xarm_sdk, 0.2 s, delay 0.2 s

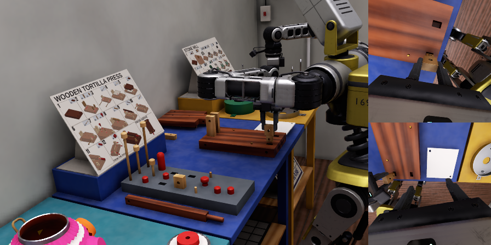R 380 -149 232, 0 0 -100, 50 -87 0, 79. L 298 19 112, 0 -1 -100, -96 -26 0, 35. Base. Camera -461 1233 643, 67 -67 -33, -72 -69 -9
right.set_servo_cartesian([380.1, -149.4, 231.8, -180.0, -0.1, 30.0])
right.set_gripper_position(612)
left.set_servo_cartesian([298.0, 19.4, 111.9, 179.9, -0.4, -74.7])
left.set_gripper_position(272)
base.move(0.0, 0.0, 0.0)

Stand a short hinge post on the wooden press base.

left.set_servo_cartesian([298.8, 19.8, 106.7, 180.5, 0.6, -74.4])
left.set_gripper_position(195)
